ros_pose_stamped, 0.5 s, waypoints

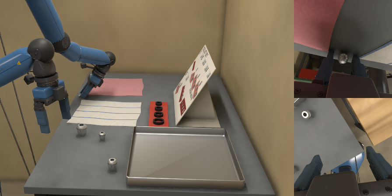R 448 -109 212, 12 4 -99, 1 -100 -4, 94. L 86 559 18, -49 -32 -82, 55 -84 0, 38. Base. Camera 1151 -959 711, -39 84 -36, 90 43 1
right_pose: {position: {x: 0.4480, y: -0.1091, z: 0.2123}, orientation: {x: -0.998, y: -0.001, z: -0.061, w: 0.018}}
right_gripper: {position: 0.0940}
left_pose: {position: {x: 0.0859, y: 0.5594, z: 0.0179}, orientation: {x: 0.913, y: 0.271, z: -0.292, w: 0.087}}
left_gripper: {position: 0.0378}
base: {forward: 0.0000, left: 0.0000, turn_left: 0.000}

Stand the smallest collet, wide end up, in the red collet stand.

right_pose: {position: {x: 0.4482, y: -0.1090, z: 0.2123}, orientation: {x: -0.998, y: -0.001, z: -0.061, w: 0.018}}
left_pose: {position: {x: 0.0871, y: 0.5591, z: 0.0236}, orientation: {x: 0.913, y: 0.271, z: -0.291, w: 0.086}}
left_gripper: {position: 0.0088}
base: {forward: -0.0001, left: -0.0001, turn_left: 0.000}
